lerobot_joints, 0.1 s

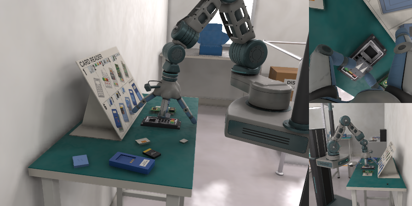R joints 42 -93 23 125 3 27 117, 412 144 26, 9 4 -99, 39 -92 0, 35, tips 0 -27 128, 118 0 143, 0 27 128, -120 0 142. Torso joints 572. Base. Camera -94 1029 429, 50 -81 -32, -84 -54 3
{"j1.pos": 41.5, "j2.pos": -92.6, "j3.pos": 23.1, "j4.pos": 125.0, "j5.pos": 3.2, "j6.pos": 26.9, "j7.pos": 116.5, "grip.pos": 22, "thumb_x.pos": 0.0, "thumb_y.pos": -26.6, "thumb_z.pos": 127.5, "index_x.pos": 117.9, "index_y.pos": 0.0, "index_z.pos": 142.5, "middle_x.pos": 0.0, "middle_y.pos": 27.3, "middle_z.pos": 127.7, "ring_x.pos": -120.2, "ring_y.pos": 0.0, "ring_z.pos": 141.6, "t1.pos": 571.6, "forward.pos": 0.0, "left.pos": 0.0, "turn_left.pos": 0.0}

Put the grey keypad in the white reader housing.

{"j1.pos": 41.6, "j2.pos": -92.7, "j3.pos": 23.3, "j4.pos": 125.2, "j5.pos": 3.1, "j6.pos": 26.3, "j7.pos": 116.9, "grip.pos": 20, "thumb_x.pos": 0.0, "thumb_y.pos": -25.8, "thumb_z.pos": 126.9, "index_x.pos": 118.9, "index_y.pos": 0.0, "index_z.pos": 141.7, "middle_x.pos": 0.0, "middle_y.pos": 26.0, "middle_z.pos": 126.7, "ring_x.pos": -120.6, "ring_y.pos": 0.0, "ring_z.pos": 141.4, "t1.pos": 571.7, "forward.pos": 0.1, "left.pos": 0.0, "turn_left.pos": 0.0}
